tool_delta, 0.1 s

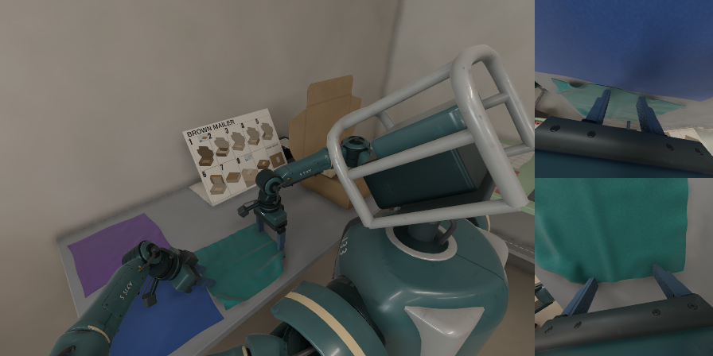R -2 608 643, 1 100 0, -60 0 80, 95. L -182 606 491, 47 79 40, -62 -4 79, 46. Base. Camera 624, -1 52 86, 100 2 0

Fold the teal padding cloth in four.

R501498497500500500494 L499499500500506501500 B500500500
